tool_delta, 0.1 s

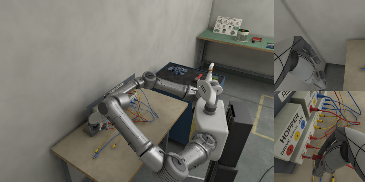R -192 969 1118, -60 80 6, 52 34 78, 1, tips 18 39 122, 19 64 123, 7 49 68, -11 47 60. L -183 709 743, -1 98 18, 100 0 5, 10, tips 17 -32 122, 18 -70 124, 7 -47 80, -11 -43 71. Base. Camera 1171, 0 54 84, 100 -1 0

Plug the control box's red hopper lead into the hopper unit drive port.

R516504511499501503499t501506498i501494498m500500500r500500500 L500500500500500500499t500500500i500500500m500500500r500500501 B500500500
